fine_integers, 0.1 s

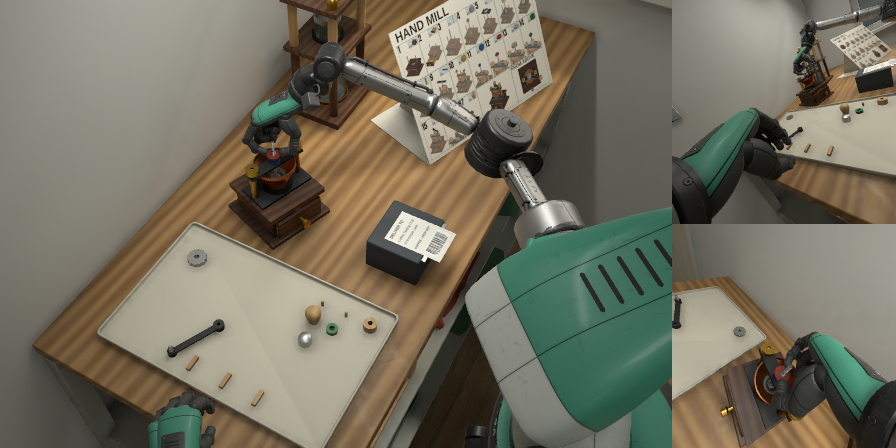R 622 -431 1011, -3 22 -97, 99 14 0, 11, tips 17 27 107, 18 63 108, 7 44 67, -10 41 60, -22 41 54. L 564 85 967, 1 -55 -83, -41 76 -51, 16, tips 15 -32 124, 21 -62 125, 4 -62 125, -13 -63 122, -28 -65 109. Base. Camera 256 473 2004, 16 -61 -78, -97 -25 -1
62235,-43088,101114,-19414,-22381,-2249,1137,1674,2713,10651,1829,6291,10798,650,4408,6742,-959,4135,5976,-2164,4065,5418,56442,8498,96746,6079,-28398,8574,1563,1533,-3157,12427,2103,-6230,12501,385,-6209,12526,-1260,-6257,12163,-2779,-6500,10916,0,0,0

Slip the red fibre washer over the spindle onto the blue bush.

62188,-43103,100618,-19420,-22380,-2256,890,1658,2793,10593,1871,5995,10680,652,4407,6752,-965,4135,5985,-2135,4089,5394,56426,8510,96760,6078,-28401,8575,1573,1541,-3136,12431,2103,-6236,12482,386,-6259,12496,-1264,-6312,12168,-2775,-6425,10919,5,9,3
